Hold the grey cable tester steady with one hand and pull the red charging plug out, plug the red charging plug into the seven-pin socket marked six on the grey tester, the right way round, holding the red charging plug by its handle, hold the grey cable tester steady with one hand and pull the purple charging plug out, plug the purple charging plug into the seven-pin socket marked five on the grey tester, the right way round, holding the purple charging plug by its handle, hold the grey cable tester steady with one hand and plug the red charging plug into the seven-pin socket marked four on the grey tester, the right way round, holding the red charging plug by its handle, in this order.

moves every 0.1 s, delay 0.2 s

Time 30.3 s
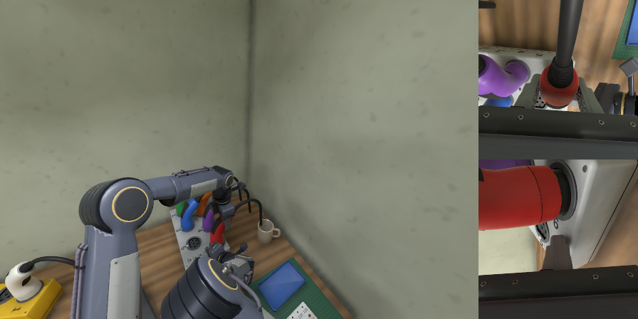C531 R465675354437554555541584464000e487580278 L485649370502600503548502413050e444561307

L498518495498500503500
L491517498496500498500
L494518497496500499500
L499518494498500504500
L498518495498500503500
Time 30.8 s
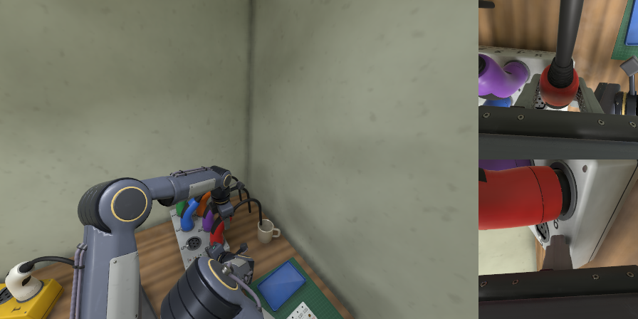C531 R465675354437554555541584464000e487580278 L485649370503600503548501412050e443562308

L492518498496500498500
L494518497496500499500
L499518494498500504500
L497518495498500502500
L491518498496500498500
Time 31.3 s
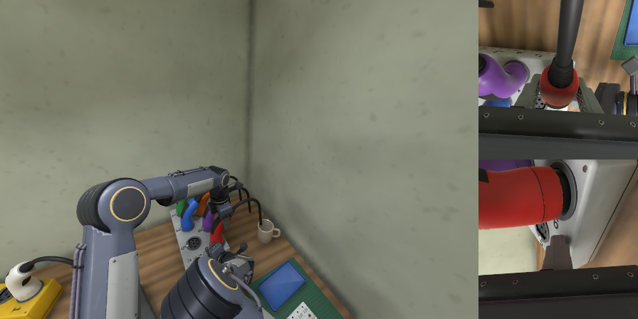C531 R466675354437554555541584464000e487580278 L484649370505600502548499413050e443562308

L494518496497500499500
L499518494499500504500
L497519495498500502500
L491518498495500498500
L494518497496500500500
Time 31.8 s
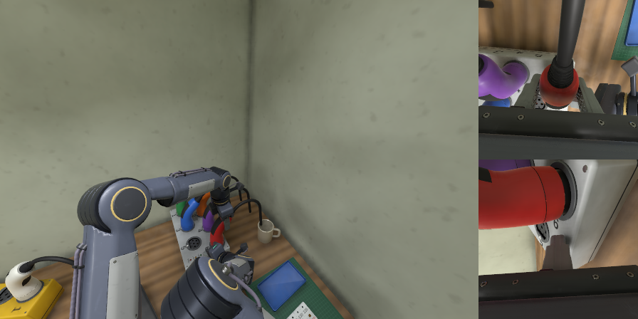C531 R466675354437554555541584464000e487580278 L485650370504600503548500413050e444561308

L499519494498500504500
L497519495498500503500
L491518498496500498500
L494518496497500499500
L499519494498500504500
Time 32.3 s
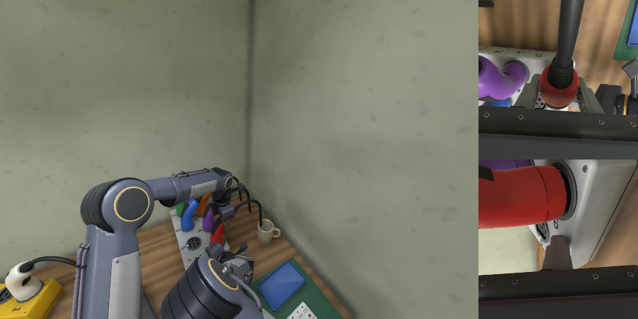C531 R465675354437554555541584464000e487580278 L485650370503600503549501413050e444562308

L497519495498500503500
L491518498496500498500
L494518496497500499500
L499519494498500503500
L497519495498501502500
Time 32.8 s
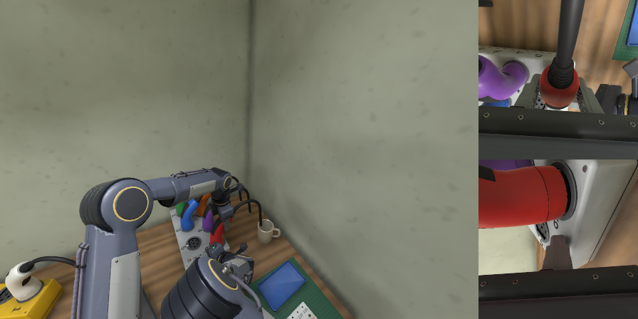C531 R465675354437554555541584464000e487580278 L485651370503600503549501413050e443562308

L491518498495500498500
L494518496496500500500
L499518494498500504500
L497519494498500503500
L491518497496500498500
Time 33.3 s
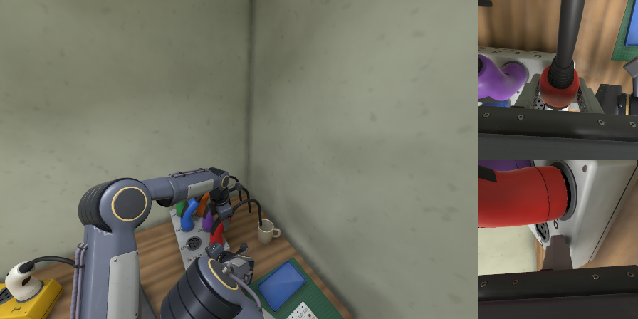C531 R466675354437554555541584464000e487580278 L484651370505600502549499413050e443562309

L494518496496500499500
L498519494498501503500
L497519495498501503500
L491518497496500498500
L494518496496500500500
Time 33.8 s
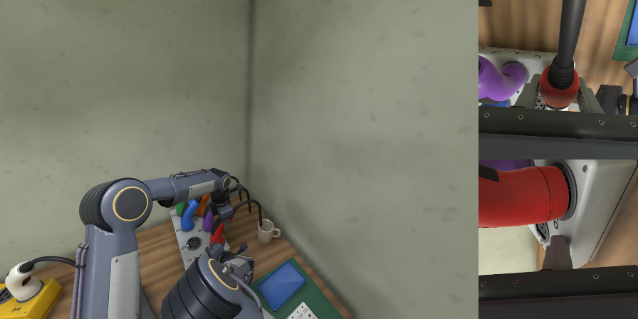C531 R466675354437554555541584464000e487580278 L485652370503600503549501413050e444562308

L498519494498500503500
L497519495498500502500
L491518498496500498500
L494518496496500500500
L498519494498500504500
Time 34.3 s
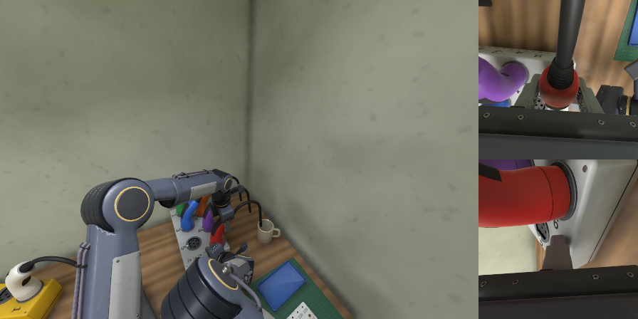C531 R465675354437554555541584464000e487580278 L485652370503600503549501413050e444562308

L496519495498501503500
L491518498495500498500
L492518497496500498500
L495519495497500501500
L497519495498501503500
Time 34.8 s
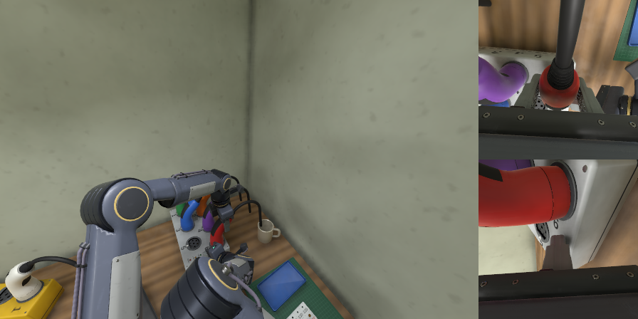C531 R465675354437554555541584464000e487580278 L484652370504600502549500413050e443562309

hold
hold
hold
L497510497499500500500
L500505499500500500523
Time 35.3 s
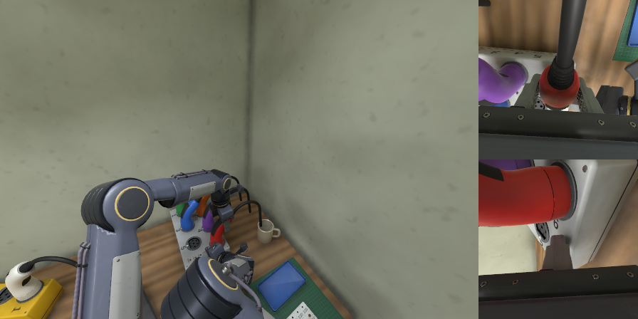C531 R465675354437554555541584464000e487580278 L485653370504600502549500413050e444562309

L500503500
hold
hold
hold
hold
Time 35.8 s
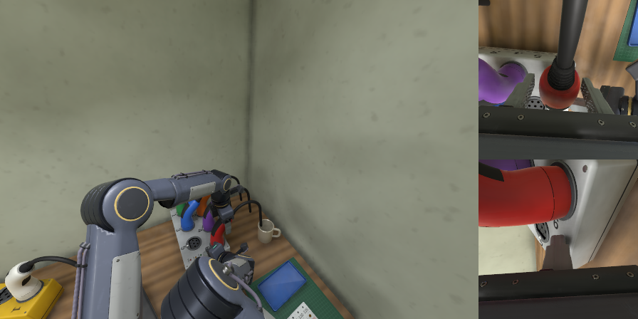C531 R466675353437555555541584464000e487580277 L485653370504600502549500413073e444562308

L501499500
L501494500
L501487500
L500473500500500501500
L500461499499500502500
L500451499
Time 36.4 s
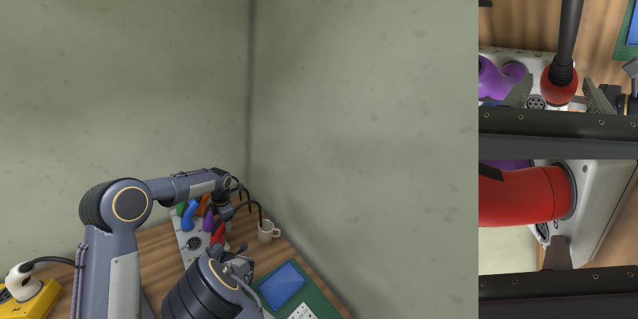C531 R466675353437555555541584464000e487580277 L485650370504600502549500413073e444562308

L499451500498500502500
L496459505
L493469512499501502494
L486483522
L481493531500500500489
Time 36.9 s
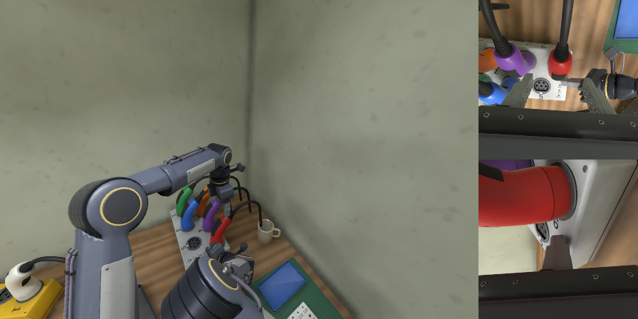C531 R466675354437555555541584464000e487580278 L484627371501600501549500413073e445558303

L477499537
L477502537500500500500
L482510529
L488516519
L494518510
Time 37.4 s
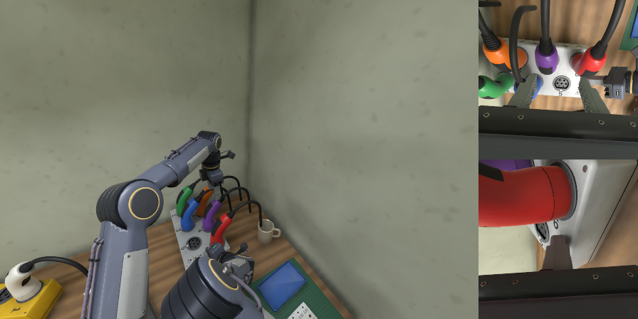C531 R466675353437555555541584464000e487580277 L475624385501600500548500412062e447566312

L498515504
L500510501
hold
hold
hold
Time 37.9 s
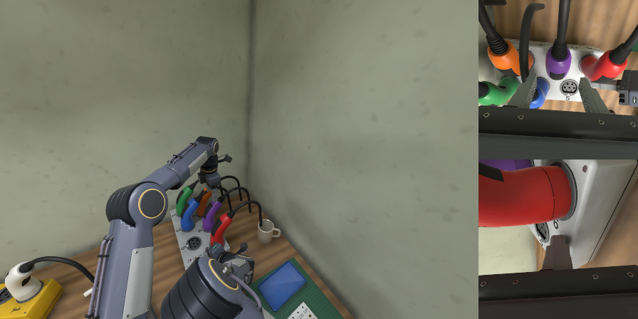C531 R466675353437555555541584464000e487580277 L471631391500600500548500412062e447571316

L501506499
L501514499
L500525500
L500532501
L500536500
L500535499
